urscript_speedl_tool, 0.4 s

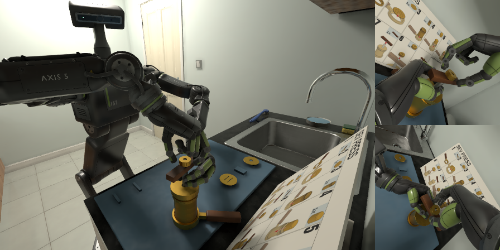R -12 221 346, 0 100 0, 100 0 -5, 37, tips 15 21 124, 24 72 125, 6 73 125, -10 40 66, -21 39 59. L -12 278 342, -58 15 -80, -81 1 59, 5, tips 15 -34 124, 24 -54 125, 7 -55 124, -11 -43 56, -22 -41 51. Base. Camera 420, -1 37 93, 100 3 0

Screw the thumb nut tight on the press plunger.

speedl(in_tool([-0.006, -0.002, 0.005, 0.01, 0.00, -0.01]), a=5) # right
rq_move(171) # right
set_thumb([0.000, 0.014, 0.000]) # right
set_index([0.000, -0.014, 0.000]) # right
set_middle([0.000, -0.013, 0.000]) # right
set_ring([0.000, 0.000, 0.000]) # right
set_little([0.000, 0.000, 0.000]) # right
speedl(in_tool([0.000, 0.000, 0.000, 0.00, 0.00, 0.00]), a=5) # left
rq_move(255) # left
set_thumb([0.000, 0.000, 0.000]) # left
set_index([0.000, 0.000, 0.000]) # left
set_middle([0.000, 0.000, 0.000]) # left
set_ring([0.000, 0.000, 0.000]) # left
set_little([0.000, 0.000, 0.000]) # left
set_base([0.000, 0.000, 0.000])
